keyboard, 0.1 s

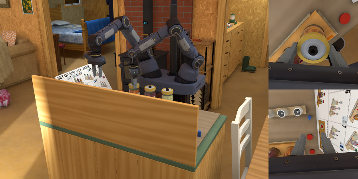R -253 533 1712, 0 100 0, -85 0 52, 36. L -23 640 1804, 0 100 0, -18 0 98, 72. Base. Camera 783, -1 35 94, 100 3 0

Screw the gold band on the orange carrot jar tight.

L> f1 e10 x10
